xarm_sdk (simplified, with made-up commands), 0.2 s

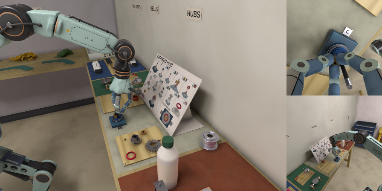R 586 77 62, -17 -6 -98, -92 -34 18, 6, tips 0 -9 147, 10 6 146, -10 6 147. Base. Camera 721 -580 490, -4 87 -48, 100 2 -6
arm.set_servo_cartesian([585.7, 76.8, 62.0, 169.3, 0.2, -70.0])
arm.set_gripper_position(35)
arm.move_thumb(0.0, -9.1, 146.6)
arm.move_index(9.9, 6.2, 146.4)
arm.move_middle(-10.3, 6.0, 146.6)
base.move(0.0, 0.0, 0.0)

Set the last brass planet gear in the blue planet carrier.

arm.set_servo_cartesian([584.7, 76.0, 54.7, 169.4, 0.1, -70.1])
arm.set_gripper_position(0)
arm.move_thumb(0.0, -4.6, 143.9)
arm.move_index(4.3, 3.7, 143.5)
arm.move_middle(-3.6, 2.3, 142.8)
